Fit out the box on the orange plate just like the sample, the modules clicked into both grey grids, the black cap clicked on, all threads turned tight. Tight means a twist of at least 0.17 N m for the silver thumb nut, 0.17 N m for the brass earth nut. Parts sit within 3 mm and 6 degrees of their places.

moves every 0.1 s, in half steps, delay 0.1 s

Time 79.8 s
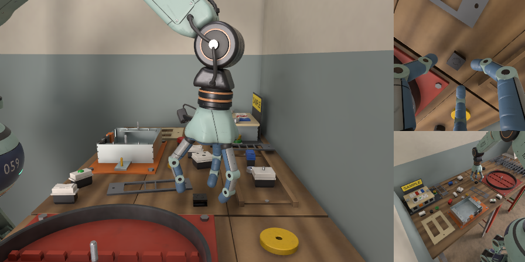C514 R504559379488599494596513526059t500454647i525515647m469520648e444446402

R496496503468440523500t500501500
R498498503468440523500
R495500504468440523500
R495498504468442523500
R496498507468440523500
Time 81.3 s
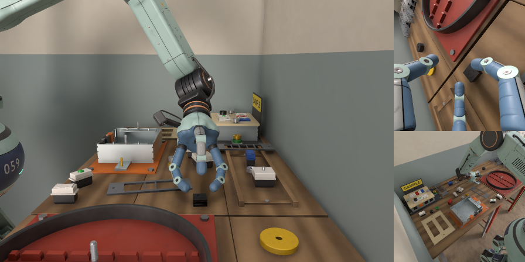C514 R502558380504562421497579561055t500455647i526515647m474516647e448449426

Rt500526502
Rt500525502
Rt500527498
Rt500520496
hold
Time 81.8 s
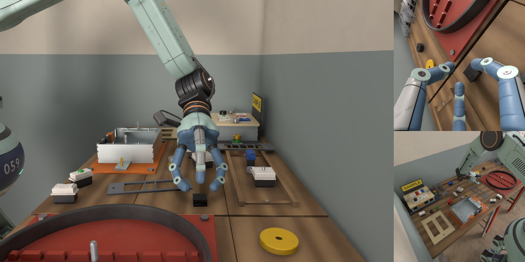C514 R502558380504562421497579561031t500491646i526515647m474516647e448449426

Rt500505498
hold
hold
R499514497
R499526497
R499528497
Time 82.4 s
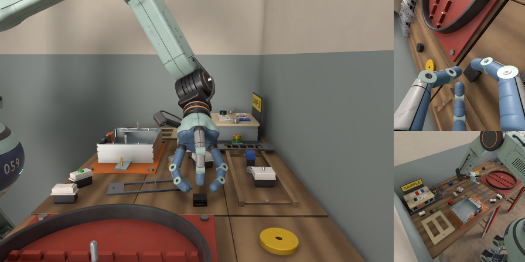C514 R501560380504562421497579561027t500496644i526515647m474516647e449451426

R500522500
R500512500
hold
hold
Ri495498501m506497500
Rm505498501
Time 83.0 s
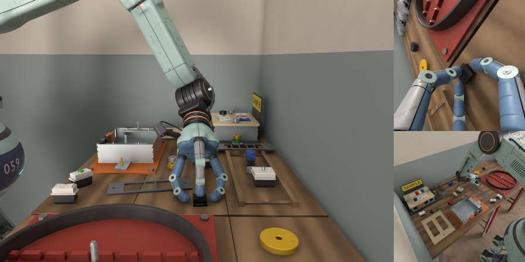C514 R502563380504562421497579561027t500496644i526515647m474515646e450453426

hold
Ri494496499
Ri494496498
Ri496497499
Ri497498499
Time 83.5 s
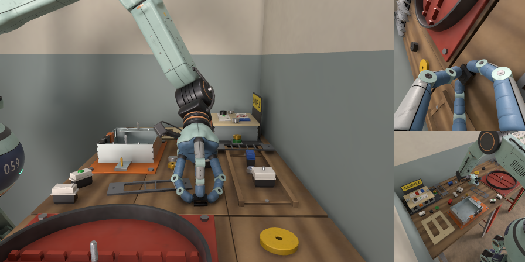C514 R502564380504562421497579561018t500496644i518510647m478513648e450454426

Ri496498499m502499500
Ri495499498
Ri494499498
Ri494500499m503499500
Ri495501499
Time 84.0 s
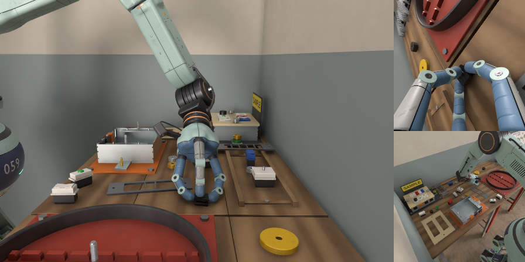C514 R502563380504562421497579561016t500496644i516509646m477512648e450454426

Ri496502500m509496498
Ri497502499m511496496
Ri498502499
Ri498501498
Ri496499497
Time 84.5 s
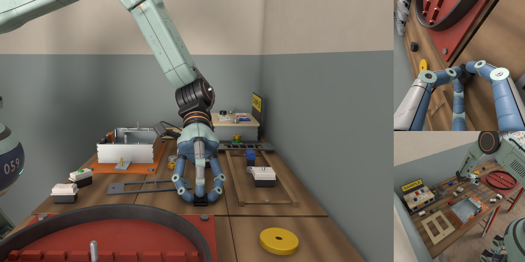C514 R502564380504562421497579561016t500496644i519511648m480510647e450454426

Ri493497497
hold
hold
hold
hold
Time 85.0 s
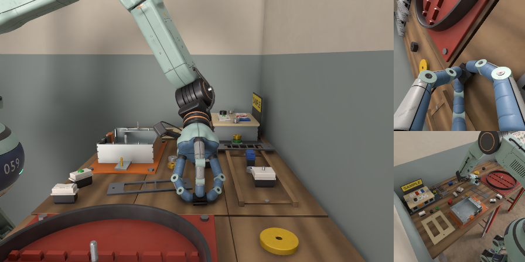C514 R502564380504562421497579561015t500496644i519510647m481509647e450454426

R500490500504500500500
R500482500509500500500
R502480501522500501500
R503482502537500500500
R505484503550500501500
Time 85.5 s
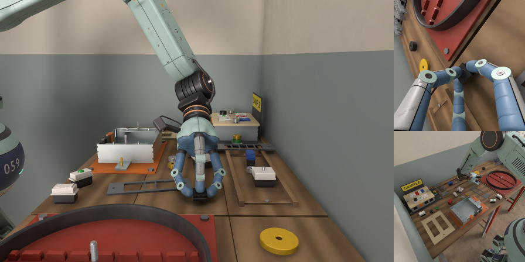C514 R502560380504571429496571570015t500496644i519510647m481509647e446446422

R506490501556500502500
R506496501564500501500
R508498502566500501500
R511500501569500500500
R510504503571500501500
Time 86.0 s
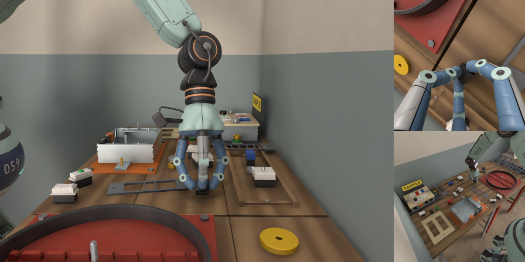C514 R503559383503597477496523597015t500496644i519510647m481509647e440438407

R510508503571500501500
R509510505571500501500
R509512508569500500500
R508514509567500499500
R507516508561500498500
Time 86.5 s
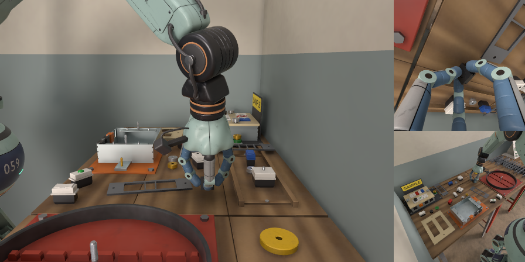C514 R506561386503592538496462592015t500496644i519510647m481509647e443452389

R505518507551500499500
R502512505531500502500
hold
R499500502503500499500
hold
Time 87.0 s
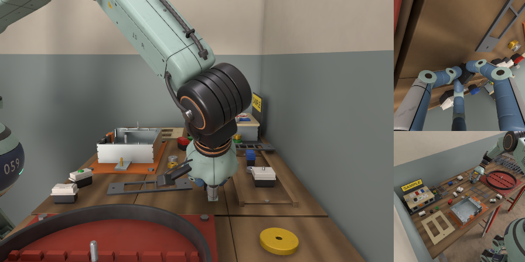C514 R507563388503577563495437577015t500496644i519510647m481509647e445463382

hold
hold
hold
R500506500
R500510500
R500512500
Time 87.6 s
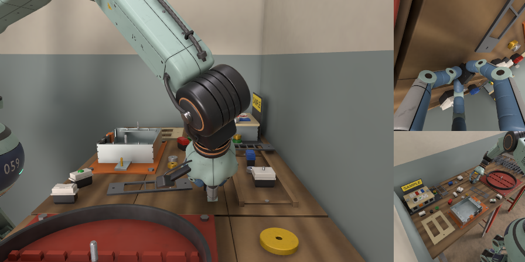C514 R507564388503577564495436577015t500496644i519510647m481509647e445464381

R500510500
hold
hold
hold
Ri505503499m495503499
Ri504502499m496502499
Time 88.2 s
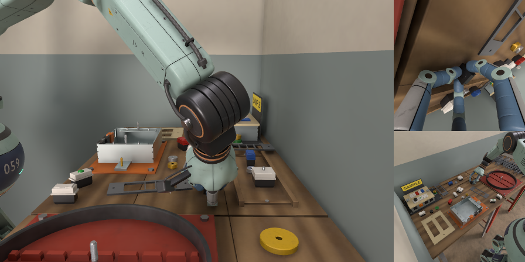C514 R507566388503577564495436577016t500496644i519510647m481509647e445464381

Ri504502499m496502499
Ri506504500m494504500
Ri506504501m494504501
Ri504503501m496504501
hold
